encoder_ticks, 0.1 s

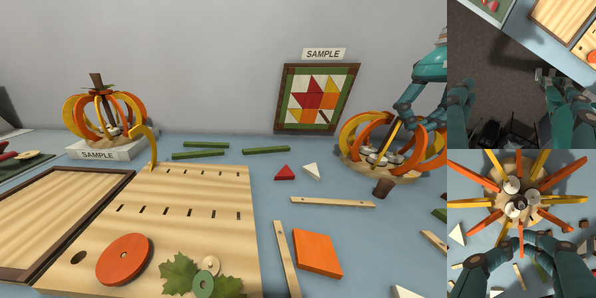R joints 72 117 -84 105 107 -71 135, 292 -562 124, -7 0 -100, -68 -73 4, 0, tips 0 -9 145, 12 8 146, -12 8 147. L joints 107 110 -70 124 -61 101 -49, 299 371 316, 0 0 -100, 0 -100 0, 126, tips 0 75 145, 12 -74 147, -12 -74 147. Torso joints 475. Base. Head -25 29. Camera 190 -39 234, 79 -37 -48, -43 -90 0
2867,3375,1094,3243,3271,1244,3582,0,0,-9,145,12,8,146,-12,8,147,3267,3301,1246,3457,1355,3201,1491,126,0,75,145,12,-74,147,-12,-74,147,475,0,0,2048,1761,2373

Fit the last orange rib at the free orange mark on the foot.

2868,3381,1096,3245,3273,1241,3578,1,0,-10,145,12,10,146,-12,9,147,3267,3302,1246,3457,1355,3201,1491,126,0,75,145,12,-74,147,-12,-74,147,475,0,0,2048,1760,2373
